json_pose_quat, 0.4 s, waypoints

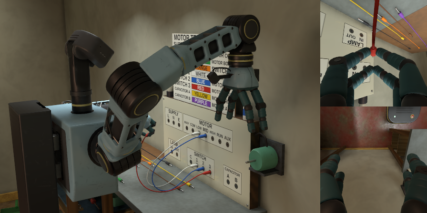R 320 -418 444, 0 0 -100, 0 100 0, 112, tips 19 -66 131, 19 66 131, -19 66 131, -19 -66 131. L 460 404 212, 55 52 -65, -68 73 0, 7, tips 18 11 131, 19 -12 131, -19 -6 129, -19 6 128. Base. Camera -310 -1211 691, 45 87 -20, 88 -47 -3
{"right": {"position": [0.320, -0.418, 0.444], "rotation": [0.001, 0.000, -1.000, 0.000], "gripper": 0.112, "thumb": [0.019, -0.066, 0.131], "index": [0.019, 0.066, 0.131], "middle": [-0.019, 0.066, 0.131], "ring": [-0.019, -0.066, 0.131]}, "left": {"position": [0.460, 0.404, 0.212], "rotation": [0.388, -0.331, 0.847, 0.154], "gripper": 0.007, "thumb": [0.018, 0.011, 0.131], "index": [0.019, -0.012, 0.131], "middle": [-0.019, -0.006, 0.129], "ring": [-0.019, 0.006, 0.128]}, "base": [0.000, 0.000, 0.000]}

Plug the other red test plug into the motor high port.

{"right": {"position": [0.320, -0.419, 0.443], "rotation": [0.001, 0.000, -1.000, -0.001]}, "left": {"position": [0.507, 0.241, 0.281], "rotation": [0.418, -0.105, 0.901, 0.050], "gripper": 0.000, "thumb": [0.018, 0.002, 0.127], "index": [0.019, 0.002, 0.125], "middle": [-0.019, 0.002, 0.125], "ring": [-0.019, -0.002, 0.125]}}
